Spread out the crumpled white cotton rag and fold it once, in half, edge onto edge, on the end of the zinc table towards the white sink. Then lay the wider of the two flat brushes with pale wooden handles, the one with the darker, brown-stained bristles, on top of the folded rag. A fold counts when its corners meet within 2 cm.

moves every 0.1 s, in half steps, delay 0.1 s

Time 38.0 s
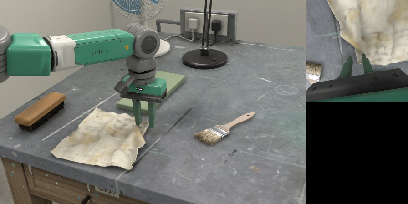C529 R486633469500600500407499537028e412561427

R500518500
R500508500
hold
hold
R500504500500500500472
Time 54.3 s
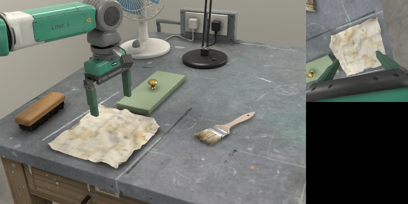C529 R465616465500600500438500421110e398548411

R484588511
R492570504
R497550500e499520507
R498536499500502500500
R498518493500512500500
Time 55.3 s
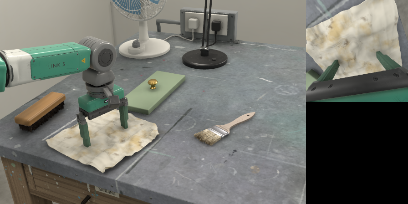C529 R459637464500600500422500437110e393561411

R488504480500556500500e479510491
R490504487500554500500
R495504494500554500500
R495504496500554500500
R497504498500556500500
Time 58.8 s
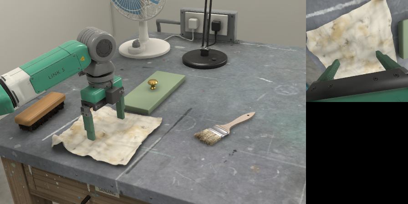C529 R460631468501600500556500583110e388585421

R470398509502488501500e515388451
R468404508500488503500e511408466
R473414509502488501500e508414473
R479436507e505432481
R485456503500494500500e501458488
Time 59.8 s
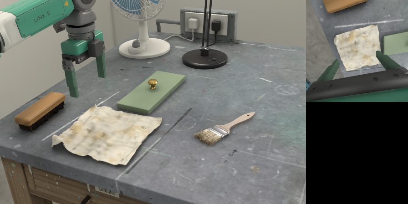C529 R452602471500600500545500589110e392555409

R494540455500498500460
R490562429502498501460
R491570420500496500460
R492576413500496500461e436524478
R489578413e441518482
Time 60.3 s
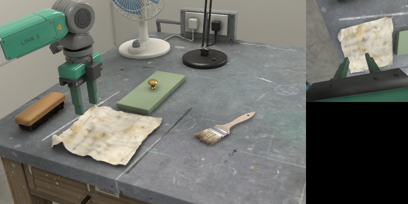C529 R451612460500600501544500590049e383560406

R492580423500498500500
R492580438500498500500
R495570461
R497556478
R501540493
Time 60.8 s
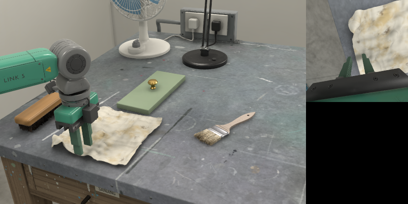C529 R449632443500600501542500591030e372566403

R501532498
hold
hold
R499502502
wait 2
R500504500500500500470
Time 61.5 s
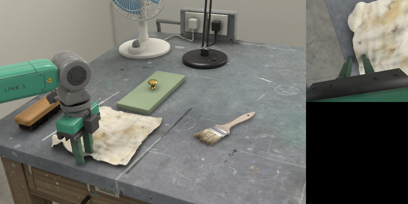C529 R449637442500600500542500591030e371569404

hold
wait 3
R500500503
R501482508495500504500
R505460514491500505500e531470499
R512438524486500505500e546458500
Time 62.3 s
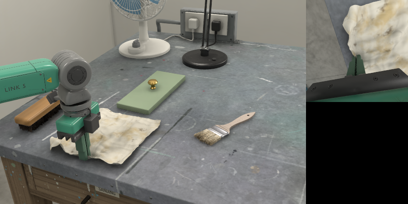C529 R449637442500600500542500591002e372569404

R515428529484500508500e561454507
R518428542480500510500e576454516
R523430546479500511500e586452526
R525440555481500508500e591438533
R529448561487500507500e587436538
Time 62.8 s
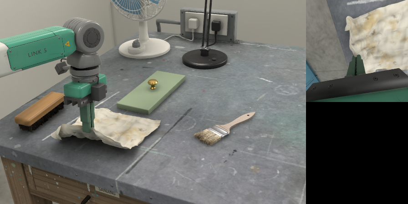C529 R453621450494599486542516590002e387559407

R532462570e580458544
R535474575500500500500e566486546
R536492581511500496500e546508538
R537506582519500492500e534522534
R534518574523500490500e517532523
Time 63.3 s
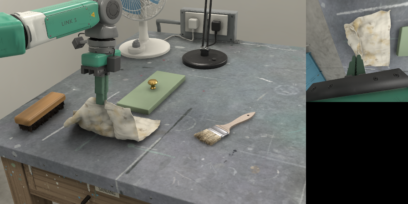C529 R460612467491598482541520589002e404551416

R528524562521500489500e508534516
R518518539515500491500e501524508
R508510516e499510502
hold
hold
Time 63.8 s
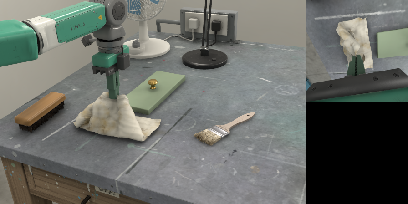C529 R466616480498600495542505591002e407556420

hold
hold
hold
hold
hold
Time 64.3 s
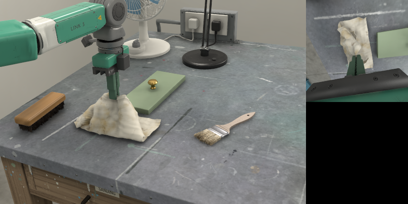C529 R466616480498600495542505591002e407556420

hold
hold
hold
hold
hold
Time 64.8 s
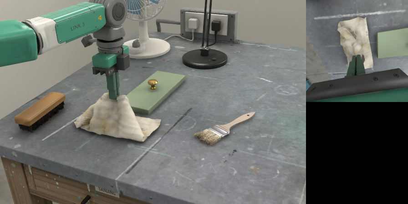C529 R466616480498600495542505591002e407556420

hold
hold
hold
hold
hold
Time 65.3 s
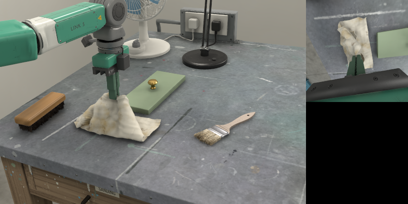C529 R466616480498600495542505591002e407556420

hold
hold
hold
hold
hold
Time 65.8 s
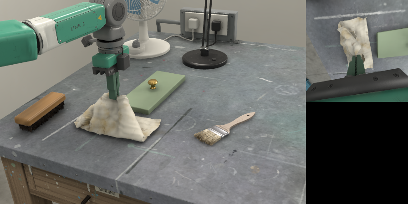C529 R466616480498600495542505591002e407556420

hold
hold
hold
R498494493508500496500
R494490485519500492500
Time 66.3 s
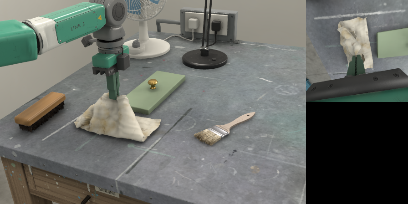C529 R466616480498600495542505591002e407556420

R488488473527500488500
R486488469531500486500
R485486468532500485500
R483488464534500486500
R481490462534500486500
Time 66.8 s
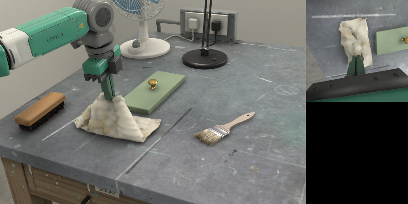C529 R464613474507599515542483589002e392562411

R482494458534500486500e404542474
R480498457532500485500e405542482
R478504453532500485500e406546490
R475516448525500487500
R473530441520500490500
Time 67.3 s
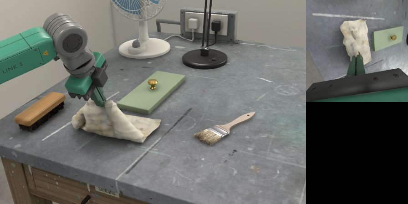C529 R459612464519589541537455581002e370573405

R472546438514500495500
R473556441510500497500
R475566445505500496500
R476570449501500498500e459522511
R480568457e473518509
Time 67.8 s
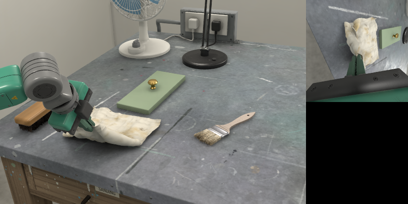C529 R452623450524582551535443575002e353583407

R484558465e481512508
R490536480
R495514494
R501502498
hold
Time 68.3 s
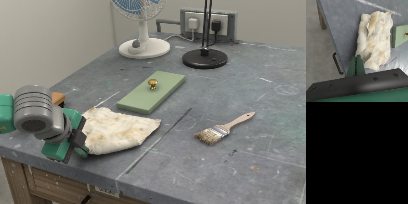C529 R449634443524583551535444575002e349586409

hold
R500500500500500500520
hold
hold
hold
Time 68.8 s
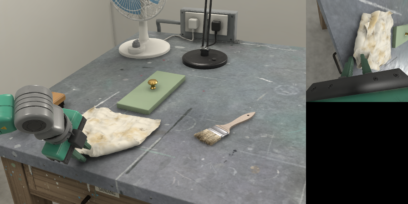C529 R449634443524583551535444575022e349585409

hold
hold
R498488496
R494470488
R490448477
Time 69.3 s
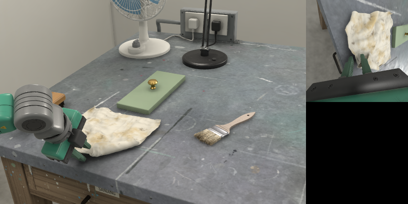C529 R449633443524583551535444575022e349585409

R486432469
R486436472
R492462484
hold
hold
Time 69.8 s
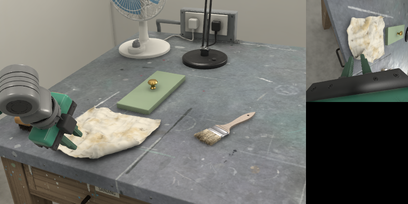C529 R446621437524583551535444575022e346580406

hold
R508502516490486500485e523482490
R515504537477470500500
R525504555463456502500
R529504563456448501500
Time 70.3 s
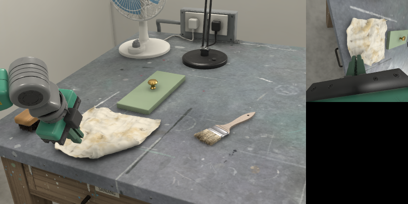C529 R448622441518587546525451584004e350577404

R531504567453444502500
R532504566453444502500
R531506562453444502500e622442516
R531510555454444500500e616444524
R527528544463454502500
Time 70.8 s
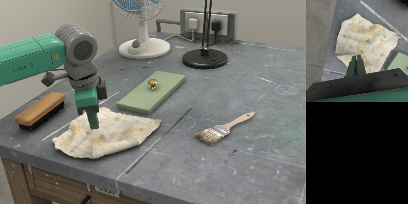C529 R456623457502599513483487598004e377565404

R524546534474468500500
R518560519484484501500
R509558505
R504550495
R501536496
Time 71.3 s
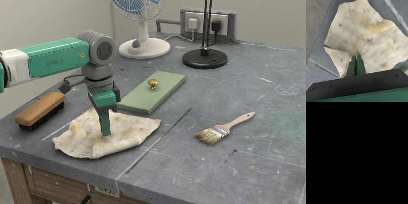C529 R460634462501600497464503593004e392563411

R501520496
hold
R498506499500500500497
hold
R498506499500500500505
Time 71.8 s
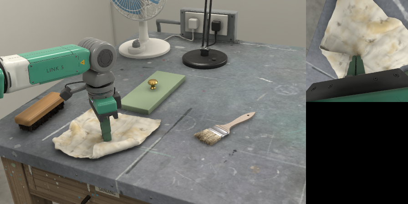C529 R460637462501600497464503593000e391566412

hold
hold
hold
R502506494500502500540
R507506485500502500540
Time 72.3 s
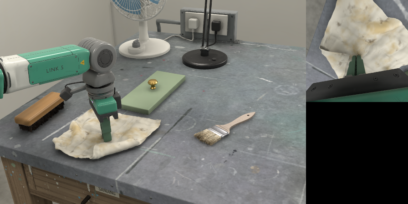C529 R461637461501600498464503593012e391566412

R510506480500502500540
R509506479500502500540
R509506479500502500540e500492497
R507504478500504500528
R508504481
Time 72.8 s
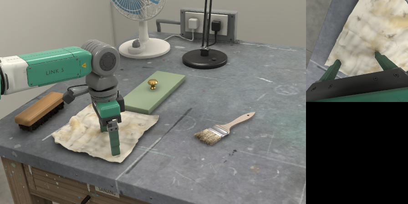C529 R463637456501600499466501594109e391565411

R506500482497504500500
R504480488498508499500
R500456497500516500500
R487426517503524500500
R474408530502532501500e499468489
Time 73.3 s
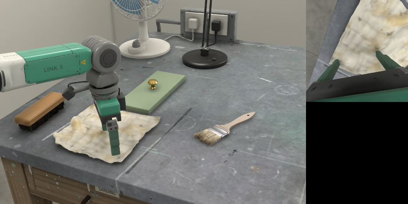C529 R464632454500600499473501596110e390563410

R462402546502538501500e497466488
R457404552500538500500
R454410556500536500500
R458420548500532503500
R469438537500524503500
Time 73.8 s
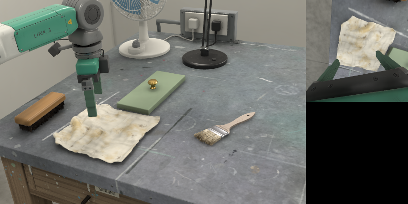C529 R455610465501600500502500600110e390557408

R479458527500516503500
R488480516
hold
hold
hold
R498518480500508500460
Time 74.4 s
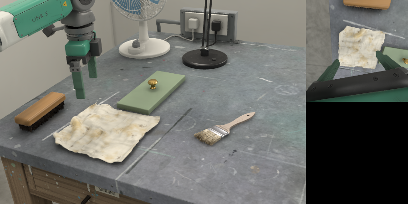C529 R451603470500600500512500599110e391554408

R493540459500516500460e464518485
R488564437500526500460e446526478
R487574432500530500460
R486578426500532500462
R486580426500530500500
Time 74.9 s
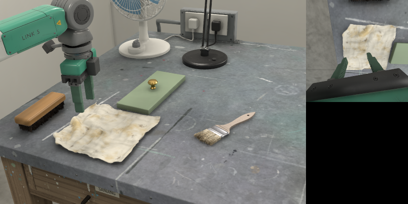C529 R450613460500600500526500597048e383559405

R489580436498526499500
R491580450498520499500e460534499
R495568471498512499500e476526502
R497552485500506500500e488518503
R500538497
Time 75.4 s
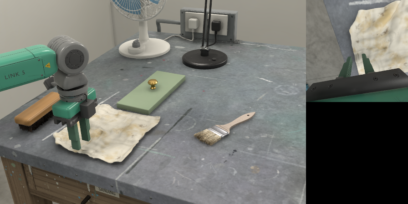C529 R447631446500600500544500590030e372567404

R500528500
R500516500
R500506500
hold
hold
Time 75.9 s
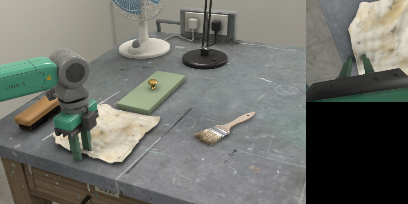C529 R447637446500600500545500590030e371570405

R500504500500500500470
hold
hold
hold
hold
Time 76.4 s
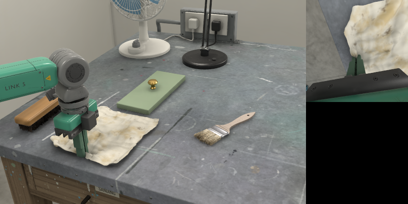C529 R447637446500600500545500590002e371570405

R499502502500500500500
R500492503508500496500
R502480507516500492500
R506466512525500487500
R508460516529500485500
R510456520532500485500
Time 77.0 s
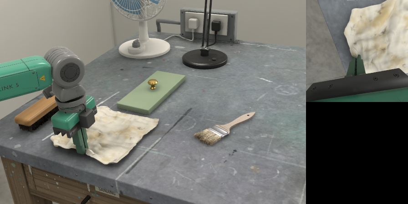C529 R447634447504600509544490589002e367571404

R511454521532500485500
R515448529533500483500e468516503
R517444536533500483500
R523444548528500486500
R529448558520500490500
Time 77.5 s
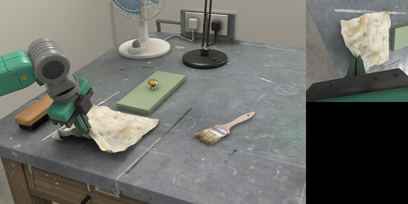C529 R450622453517592534541462583002e359575404

R536456568
R538466575504500498500e561494509
R540482582e571490512
R539498581497500500500
R536512574492500504500
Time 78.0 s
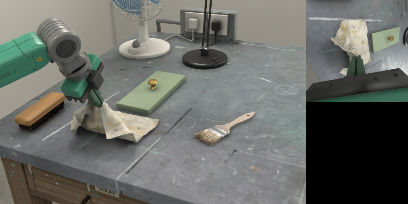C529 R458613469521588542539453579002e369576407

R531518562489500504500
R519514538492500504500
hold
hold
hold
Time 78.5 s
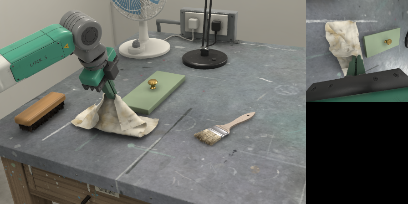C529 R464615481518591537541459581002e383574411

hold
hold
hold
hold
R502508504492500504500
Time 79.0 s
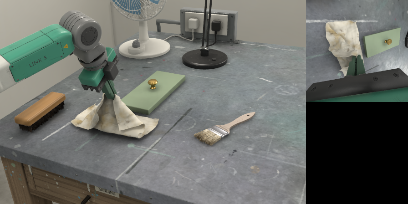C529 R464615481518591537540458581002e383574411

R505514509484502508500
R509518515479502511500
R509518515479502511500
R506520515476502512500
R506522515476502512500
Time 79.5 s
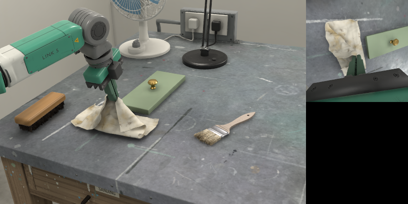C529 R466618483513596526543471585002e391571414

R508520516475502513500e559472531
R507520513475502513500e560474537
R505518514475502513500e557474537
R505520514476502512500
R505528514479502511500
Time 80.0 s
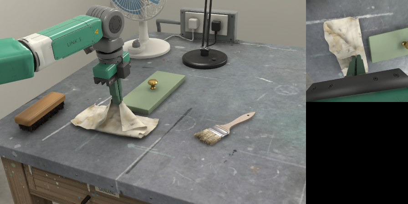C529 R467623487503600506547493588002e404565421

R508536516483502509500
R506546515487500507500
R506544512489500504500
R505530506
hold
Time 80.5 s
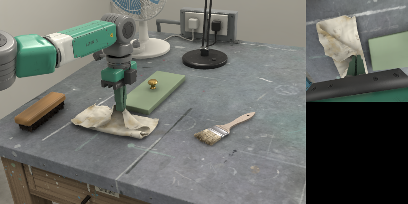C529 R469632490496600492548509587002e413566431

hold
hold
hold
R498500496500500500511
R495502494
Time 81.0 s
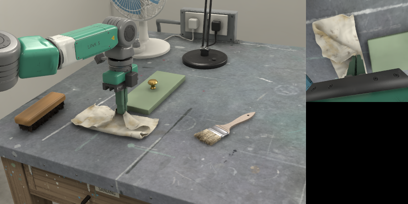C529 R469634490496600491548510587002e413567432

hold
R498498499
R502482501
R503464502e508478499
R502446504e511470499
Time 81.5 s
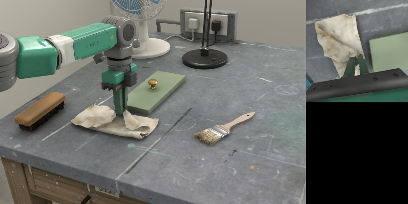C529 R468632490496600491548510587013e413566431

R502440507e511468499
R502456504
R502480501
R500496500
hold
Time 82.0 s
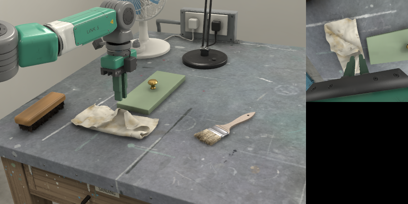C529 R469623490496600491548510587013e414561430

hold
R486484492503494500540
R471466482506488499540
R455446470507480498540
R449438468510476497540
R449440468510476497540e452474445
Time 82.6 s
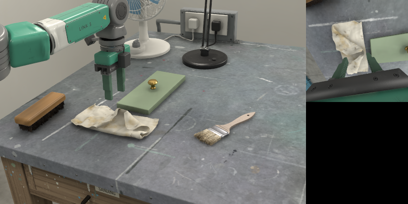C529 R464617488497600494542507591063e410559425

R455448473510480497526
R466462479506486499500
R477472487503490500500
R488486493
hold
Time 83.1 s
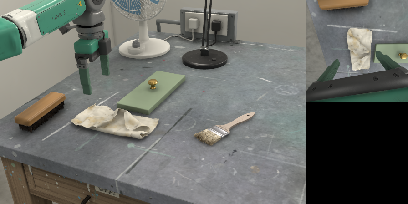C529 R455606482500600500528500596110e401555415

hold
hold
R508512493501516498460
R514526485501536498460
R521540476501556498460
